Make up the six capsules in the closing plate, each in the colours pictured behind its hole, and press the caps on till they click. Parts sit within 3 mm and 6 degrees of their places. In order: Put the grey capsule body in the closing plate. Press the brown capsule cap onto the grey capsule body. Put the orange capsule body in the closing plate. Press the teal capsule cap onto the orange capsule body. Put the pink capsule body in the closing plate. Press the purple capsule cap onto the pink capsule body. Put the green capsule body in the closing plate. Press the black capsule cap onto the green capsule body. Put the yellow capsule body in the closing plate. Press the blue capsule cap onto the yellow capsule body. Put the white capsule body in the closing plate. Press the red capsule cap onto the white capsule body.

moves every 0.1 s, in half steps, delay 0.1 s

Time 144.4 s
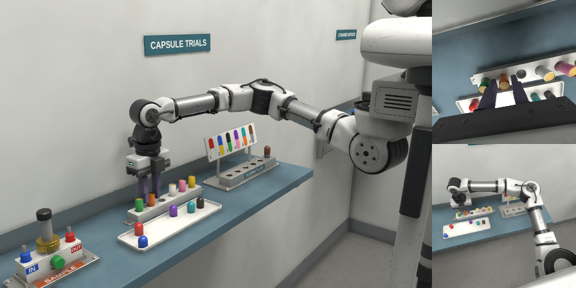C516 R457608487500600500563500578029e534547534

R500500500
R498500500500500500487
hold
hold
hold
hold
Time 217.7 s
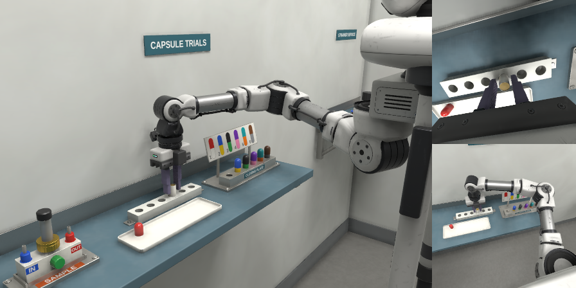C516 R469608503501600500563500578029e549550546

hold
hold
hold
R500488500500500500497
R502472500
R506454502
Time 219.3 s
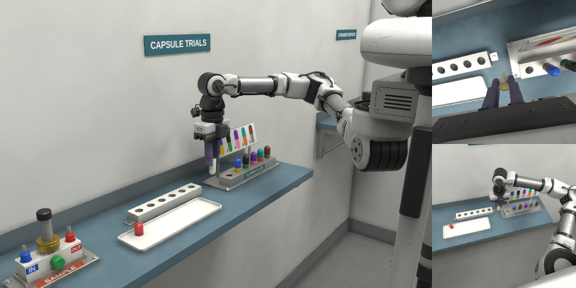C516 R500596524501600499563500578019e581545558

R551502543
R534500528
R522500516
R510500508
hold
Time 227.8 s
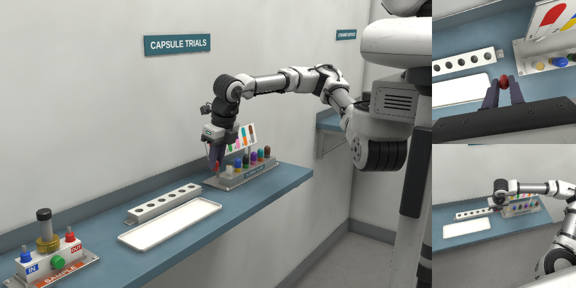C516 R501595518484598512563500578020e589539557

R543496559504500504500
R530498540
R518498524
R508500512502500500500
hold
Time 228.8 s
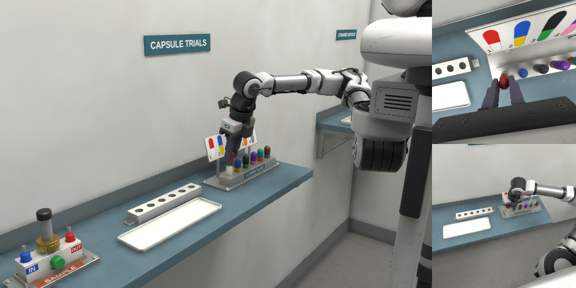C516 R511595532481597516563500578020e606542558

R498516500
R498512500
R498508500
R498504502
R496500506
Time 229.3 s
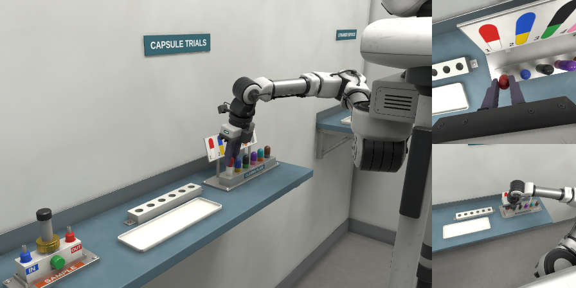C516 R511599532481597516563500578021e606544558

R494500506
R494502504498500498500
R494504504494500492500
R496506502488500486500
R498508502484500482500
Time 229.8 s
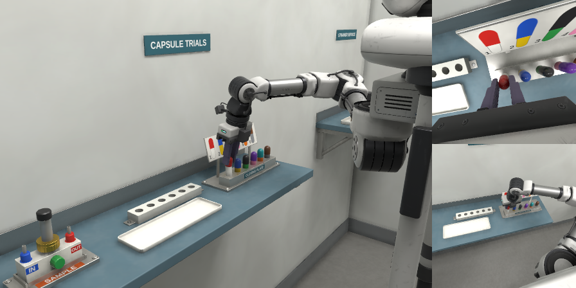C516 R510599533486598512563499578021e604544559

R500510500484500482500
R500506498490500488500
hold
hold
hold
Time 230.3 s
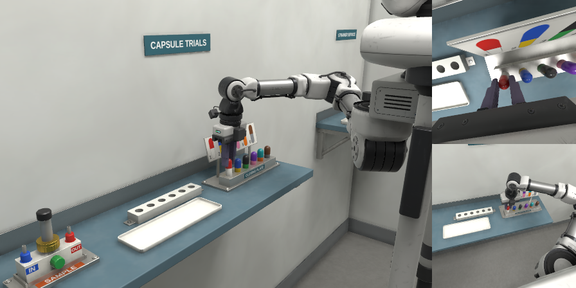C516 R510600533496600503563500578021e598545559

R502508500496500496490
R502516500494500492500
R502520500
R502522498498500498500
R502522498
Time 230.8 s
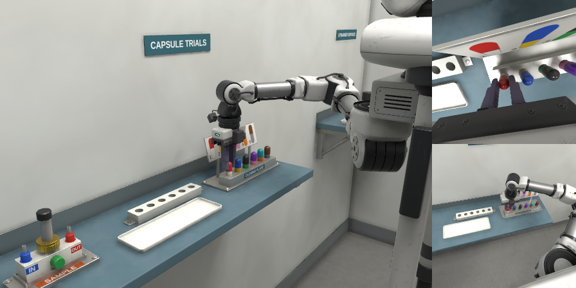C516 R510603533500600501563500578021e597547560

R502528498
hold
R500528498
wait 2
R500514500498500504500
R500504500500500508510
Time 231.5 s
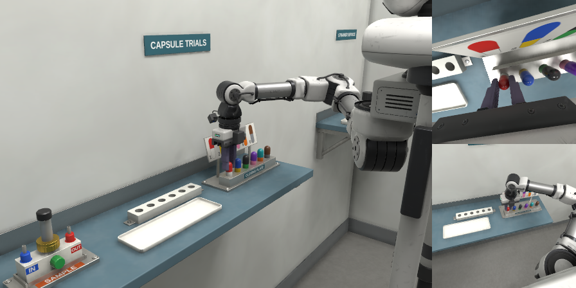C516 R510603533500600501563500577021e597547560

R500500500500500506508
hold
hold
hold
R500500500
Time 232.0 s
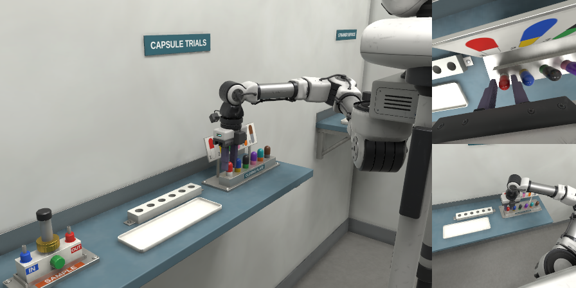C516 R510603533496600501563502577029e599548560

hold
hold
R500486500
R502468500500500500540
R508444494500500500540
R516426486500500500540
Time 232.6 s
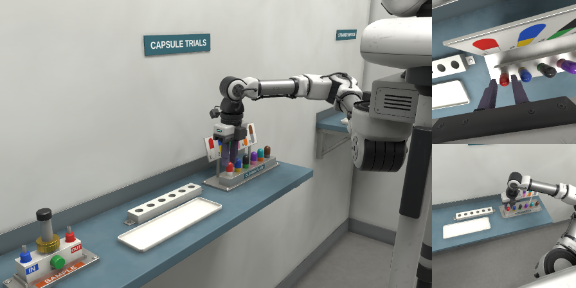C516 R510599533496600501563502577029e599546559

R532422474500500500540
R546426463500500500540
R548436463500500500540
R540448468500500500540
R528468476500500498536
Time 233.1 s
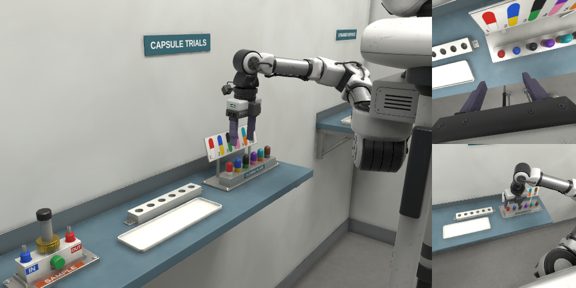C516 R520579525495600501563502577080e606537556

R518484484
R510496492
R504500498
hold
hold
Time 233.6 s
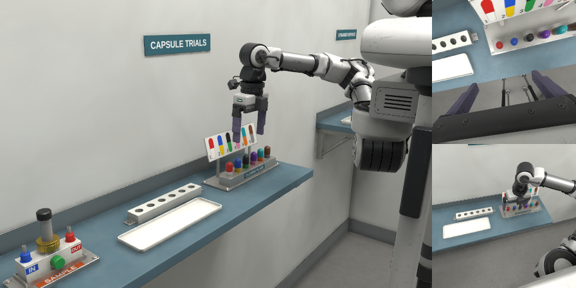C516 R524576522496600501563501577109e609535555

hold
hold
hold
hold
hold
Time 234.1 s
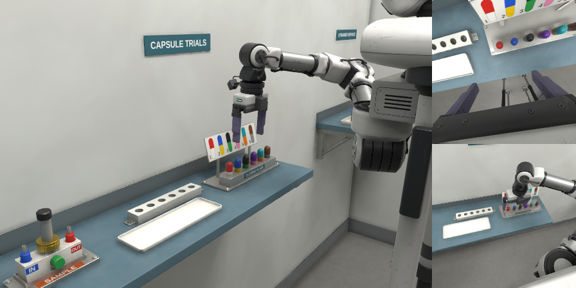C516 R524576522496600501563502577109e609535555

hold
hold
hold
hold
hold
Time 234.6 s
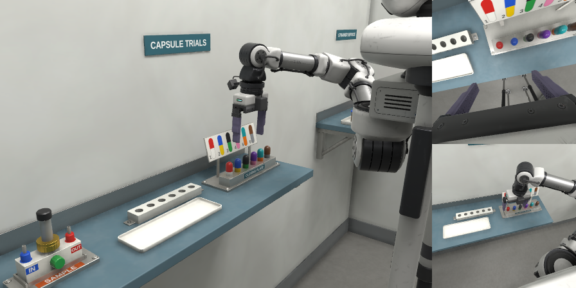C516 R524576522496600501563502577109e609535555

done
